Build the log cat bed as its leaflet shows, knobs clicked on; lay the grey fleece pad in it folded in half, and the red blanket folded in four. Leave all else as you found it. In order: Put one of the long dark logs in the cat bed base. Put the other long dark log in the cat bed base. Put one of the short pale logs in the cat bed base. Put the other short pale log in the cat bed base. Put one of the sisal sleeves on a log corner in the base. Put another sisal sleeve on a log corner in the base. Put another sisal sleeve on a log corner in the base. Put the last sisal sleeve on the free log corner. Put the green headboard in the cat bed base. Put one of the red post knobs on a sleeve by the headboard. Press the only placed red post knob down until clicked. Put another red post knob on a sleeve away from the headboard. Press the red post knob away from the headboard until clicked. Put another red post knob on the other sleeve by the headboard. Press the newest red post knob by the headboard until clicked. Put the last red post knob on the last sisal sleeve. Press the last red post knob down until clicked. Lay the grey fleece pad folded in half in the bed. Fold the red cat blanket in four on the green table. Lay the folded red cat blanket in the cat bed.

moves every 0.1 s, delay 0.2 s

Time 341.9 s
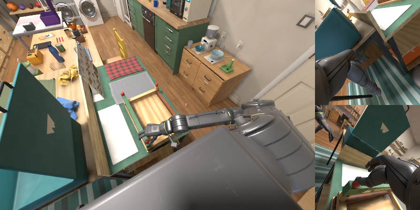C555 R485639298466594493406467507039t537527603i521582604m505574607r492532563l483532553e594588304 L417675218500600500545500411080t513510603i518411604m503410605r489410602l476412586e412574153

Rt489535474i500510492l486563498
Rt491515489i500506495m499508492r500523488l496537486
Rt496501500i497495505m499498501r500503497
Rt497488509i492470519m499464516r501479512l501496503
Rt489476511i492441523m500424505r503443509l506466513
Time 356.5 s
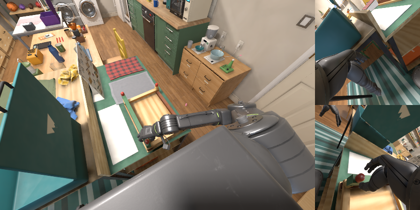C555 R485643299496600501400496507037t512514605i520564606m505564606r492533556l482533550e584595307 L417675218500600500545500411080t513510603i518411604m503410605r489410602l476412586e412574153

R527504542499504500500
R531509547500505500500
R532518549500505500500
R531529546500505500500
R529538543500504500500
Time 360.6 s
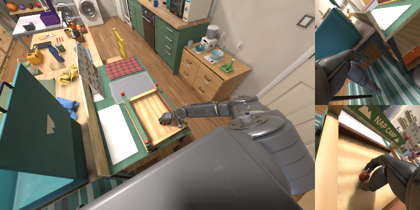C555 R513682339496600500402496520037t512514605i520564606m505564606r492533556l482533550e585590310 L417675218500600500545500411080t513510603i518411604m503410605r489410602l476412586e412574153

hold
Rt500505500i500494500m500494500
Rt500505500i500494500m500494500
Rt500505500i500494500m500494500
Rt500505500i500494500m500494500
Rt500500499i500499500m500494500
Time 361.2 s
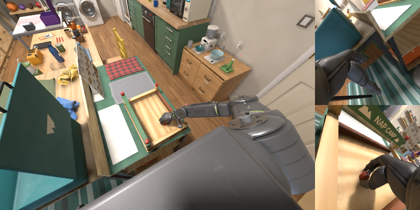C555 R513682339496600500402496520022t513521605i520556606m505556606r492533556l482533550e585590310 L417675218500600500545500411080t513510603i518411604m503410605r489410602l476412586e412574153

Rt500504499i499497499m500498499
Rt501510497i499495498m500497498r500501498l500500499
Rt501515496i499494498m500496497r500500497l500500498
hold
Ri499493498r500500498l501500498
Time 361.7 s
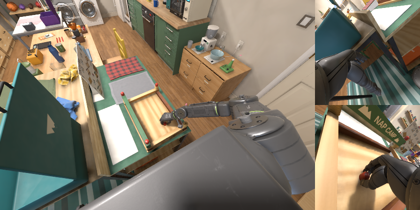C555 R513682339496600500402496520017t513522605i520553606m505552606r492534555l482533550e585590310 L417675218500600500545500411080t513510603i518411604m503410605r489410602l476412586e412574153

Rm500495498r500500498l501500498
Rr500500498
Rr500500498l500500498
Rt501514497r500500498l500500498
Rt501514496r500500498
Ri499492498m500494498r500500498l500500498
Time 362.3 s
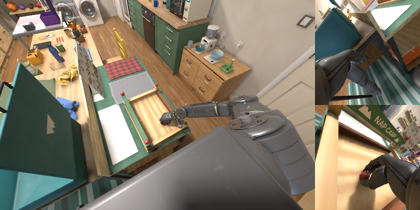C555 R513682339496600500402496520016t513524604i520553605m505552605r492533551l483533546e585590310 L417675218500600500545500411080t513510603i518411604m503410605r489410602l476412586e412574153

hold
hold
hold
Rr500501499l500501499
hold
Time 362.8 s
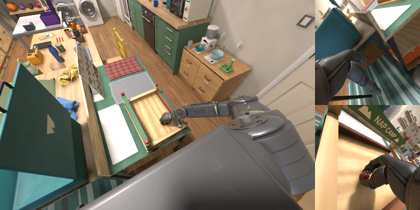C555 R513682339496600500402496520016t513524604i521553606m505552605r492533548l482533544e585590310 L417675218500600500545500411080t513510603i518411604m503410605r489410602l476412586e412574153

hold
hold
Rr499501500l500501500
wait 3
R501498501t502513496i498492497r500501499
R501493501
R501486501
R501479500
R501470500
R501462499
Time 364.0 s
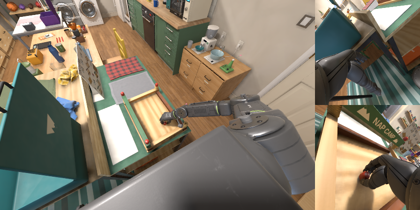C555 R513680339496600500402496520016t513524604i520553605m505552605r491536547l482535543e586589311 L417675218500600500545500411080t513510603i518411604m503410605r489410602l476412586e412574153

R505454499
R511449497
R526454494
R541463490
R552478487
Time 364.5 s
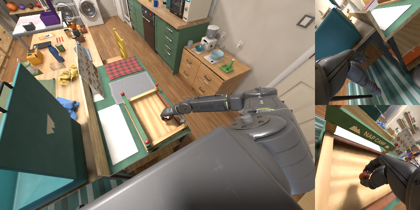C555 R515663339496600501402496520016t513524604i520553605m505552605r491536547l482535543e594579311 L417675218500600500545500411080t513510603i518411604m503410605r489410602l476412586e412574153

R555490487
R552498488500500499500
R545501491
R537502492
R529502494
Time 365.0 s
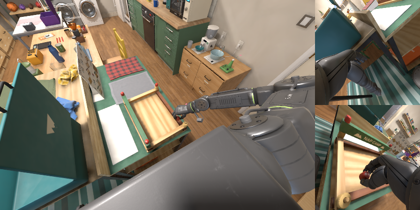C555 R534653334496600501402496520016t513524604i520553605m505552605r491536547l482535543e605561305 L417675218500600500545500411080t513510603i518411604m503410605r489410602l476412586e412574153

R520505496
R513508498
R506510499
R503510499
R501508500
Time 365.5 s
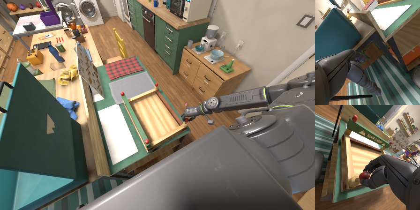C555 R546654332497600501402497520016t513524604i520553605m505552605r491536547l482535543e608555302 L417675218500600500545500411080t513510603i518411604m503410605r489410602l476412586e412574153

hold
hold
hold
hold
hold
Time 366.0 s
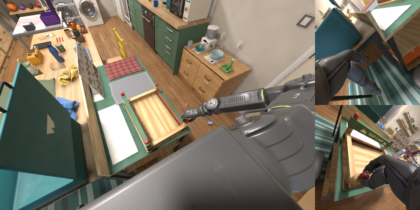C555 R546657332497600501402497520016t513524604i520553605m505552605r491536547l482535543e608557302 L417675218500600500545500411080t513510603i518411604m503410605r489410602l476412586e412574153

R500501499
hold
R500500499
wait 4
R500502499
R499503499
R499504499
Rt500514496i499493498m499494497
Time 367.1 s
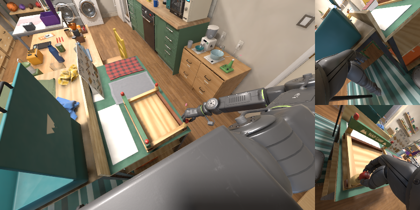C555 R546656331497600501402497520016t513524604i520553605m505552605r491536547l482535543e608557302 L417675218500600500545500411080t513510603i518411604m503410605r489410602l476412586e412574153

R500504500
hold
R500504500
hold
R501503499
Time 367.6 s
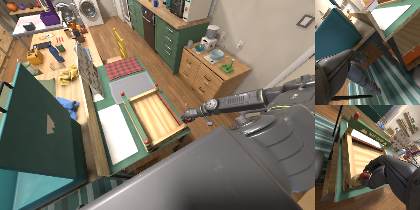C555 R546658331497600501402497520015t513524604i520553605m504552605r491536547l482535543e608558302 L417675218500600500545500411080t513510603i518411604m503410605r489410602l476412586e412574153

R501503499
R501503500
R500503500
R500503500
R500504500
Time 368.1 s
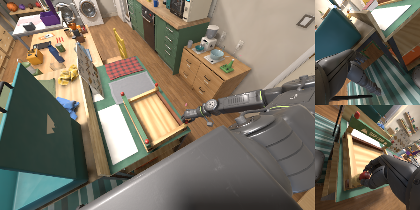C555 R546658331497600501402497520015t512524604i520553605m504552605r491536547l482535543e608559302 L417675218500600500545500411080t513510603i518411604m503410605r489410602l476412586e412574153

hold
R500503500
R500503499
R500503499
R500504499
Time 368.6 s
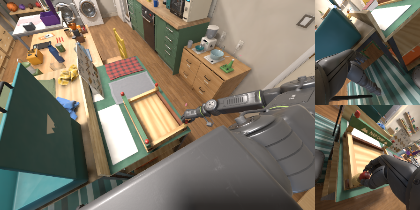C555 R546659331497600501402497520015t512524604i520553605m504552605r491536547l482535543e607560302 L417675218500600500545500411080t513510603i518411604m503410605r489410602l476412586e412574153

hold
R500503500
R501503500
R501504500
hold
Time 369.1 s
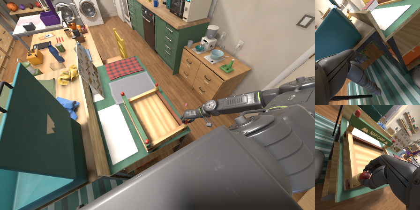C555 R546660331497600501402497520015t512524604i520553605m504552605r491536547l482535543e607560302 L417675218500600500545500411080t513510603i518411604m503410605r489410602l476412586e412574153

hold
hold
Rt501510497i499494498m500496498
Rt500504499i500498499m500499499
Rt500499500i500501500m500501500
Rt500499500i500501500m500501500
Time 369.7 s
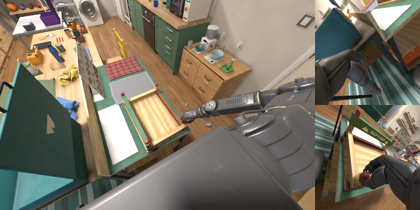C555 R546661331497600501402497520016t512524604i520553605m504552605r491536547l482535543e607561303 L417675218500600500545500411080t513510603i518411604m503410605r489410602l476412586e412574153

Rt500498500i500502500m500502500
Rt500498500i500503500m500502500
Rt500495500i500506500m500506500r500499501l500499501
Rt500493500i500508500m500509500r500498503l500500502
Rr500499505l500499503
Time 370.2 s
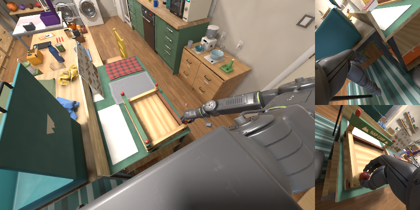C555 R546661331497600501402497520021t512521604i520556605m504554605r491536547l482535543e607561302 L417675218500600500545500411080t513510603i518411604m503410605r489410602l476412586e412574153

Rm501505500r500499504l501498504
Rl501498504
Rr500500502l500500502
Rr500500502l500500501
Rl500500501
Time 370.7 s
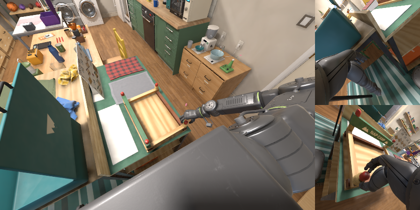C555 R546661331497600501402497520036t512515604i520564605m505564605r492534552l482533547e607561303 L417675218500600500545500411080t513510603i518411604m503410605r489410602l476412586e412574153

Rr500500502
Rl500500501
hold
Rr500500501l501500501
hold
Re503501495
hold
R500502499e505504490
R499501500e505504490
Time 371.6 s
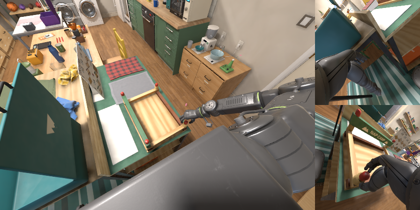C555 R546661331497600501402497520037t512514604i520564605m505564605r492534556l482533550e607561302 L417675218500600500545500411080t513510603i518411604m503410605r489410602l476412586e412574153

Re505506488
Re505506488
Re505508486
Re505512483
R499501500500500501500e506515478
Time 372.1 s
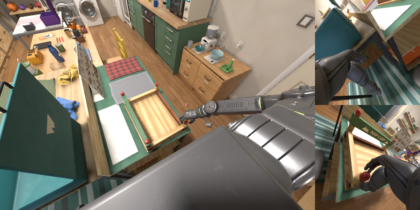C555 R546661331497600501402497520037t512514604i520564605m505564605r492534556l482533550e609565297 L417675218500600500545500411080t513510603i518411604m503410605r489410602l476412586e412574153

Re504520475
R500498500e504514477
R501495500e504504486
R501491501e504493496
R500488501e505485502
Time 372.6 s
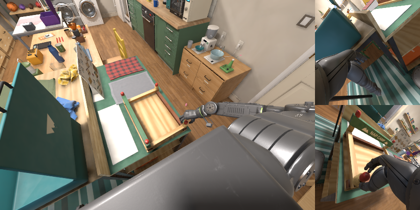C555 R546661331496600500402496520037t512514604i520564605m505564605r492534556l482533550e610573288 L417675218500600500545500411080t513510603i518411604m503410605r489410602l476412586e412574153

R500487501
R499488501500500501500
R500492501500500503500
R500495501499500506500
R502498500499500510500
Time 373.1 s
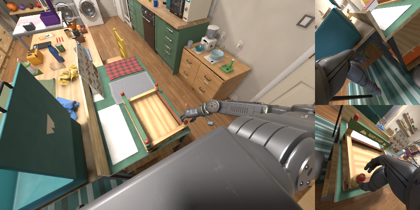C555 R546655331496600501402496520037t512514604i520564605m505564605r492534556l482533550e612570286 L417675218500600500545500411080t513510603i518411604m503410605r489410602l476412586e412574153

R502498500498500513500
R502498500499500515500
R502497501499500515500
R502498501499500513500
R502498501498500511500
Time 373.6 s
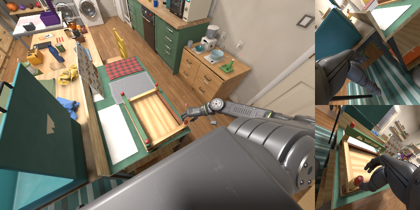C555 R546653331482598499404482520037t512514604i520564605m505564605r492534556l482533550e612577278 L417675218500600500545500411080t513510603i518411604m503410605r489410602l476412586e412574153

R501499501499500508500
R500500501499500506500
hold
hold
R500501500
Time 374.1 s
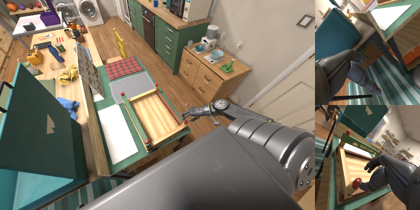C555 R547652332467594498408468520037t512514604i520564605m505564605r492534556l482533550e609584272 L417675218500600500545500411080t513510603i518411604m503410605r489410602l476412586e412574153

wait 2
Rt502501500i500502500
Rt520511500i500510500m500507502r500499503
Rt540529491i502535493m500524503r499504523l500499508
Rt542545476i502544485m499544495r496535544l495512530
Rt523554464i501542478m498552482r495573533l486544535
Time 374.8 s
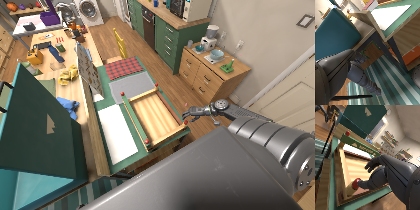C555 R547652332466594498408467520037t524520605i520571605m506568607r492533558l482533550e609585272 L417675218500600500545500411080t513510603i518411604m503410605r489410602l476412586e412574153

Rt497548465i500523483m498538480r495582502l483565515
Rt487531477r497551486l488554495
Rt490512491i500501499l495525489
Rt496498503i496486512m500489508r500498501l500507494
Rt496485510i492459523m499448517r501473513l501492505
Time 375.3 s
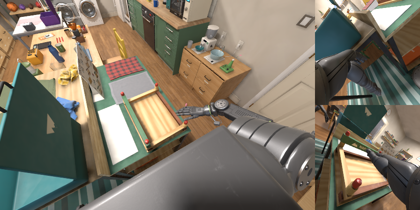C555 R547652332466594498408467520024t551586562i522618584m504626589r486616588l466595579e609585272 L417675218500600500545500411080t513510603i518411604m503410605r489410602l476412586e412574153

Rt489473512i493435520m501418494r504433503l508458509
Rt479465505i497439508m502428465r506425470l514438488
Rt475466496i500462499m499463459r505450456l512449468
Rt482477494i500486497m500490477r502484469l510478466
Rt490489497m501498493l504497483
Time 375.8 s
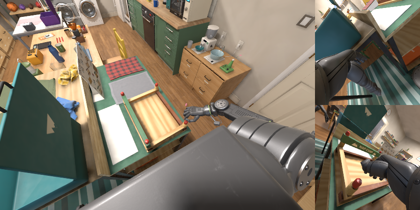C555 R547652332466594498408467520000t533556573i515550607m504540578r491539579l474542577e609585272 L417675218500600500545500411080t513510603i518411604m503410605r489410602l476412586e412574153

Rt495497497i500497499m501499497r500500495l501500494
R500503500t497497499i500497499r500500496
R500506500m500500499
R499509500
R499511501
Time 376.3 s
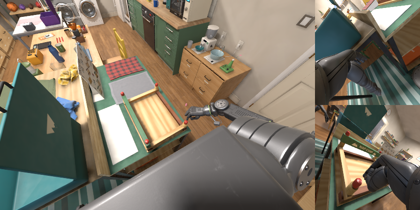C555 R547652332466594498408467520000t518539568i515540604m505536563r492534556l481533550e609585272 L417675218500600500545500411080t513510603i518411604m503410605r489410602l476412586e412574153

R499510501
hold
R500504500
hold
hold
